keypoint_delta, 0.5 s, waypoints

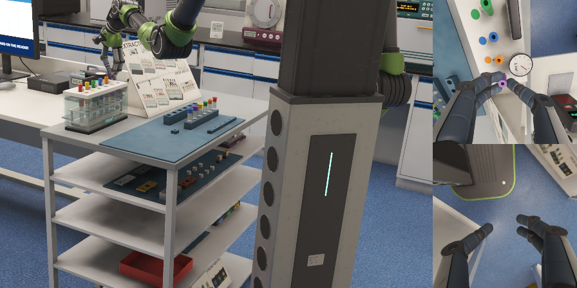R 410 722 1534, 0 100 0, -32 0 95, 39, tips 0 -29 145, 12 28 147, -12 28 147. L -355 395 1857, 0 100 0, -77 0 64, 5, tips 0 10 145, 12 -11 146, -12 -11 146. Base. Camera 1435, 2 33 94, 100 -7 0

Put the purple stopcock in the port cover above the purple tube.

R500500500501500496498500504t500500500 L500508500503501498496501503t500499499i500501499m500501499 B500500500
